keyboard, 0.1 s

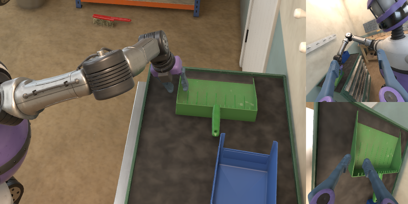R 91 1035 1169, 37 91 20, 92 -33 -19, 32. L -351 697 1408, 26 7 -96, -96 13 -25, 100. Camera 1106, 1 69 73, 100 -2 0

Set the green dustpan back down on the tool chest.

R> a11 r19 s6 z17
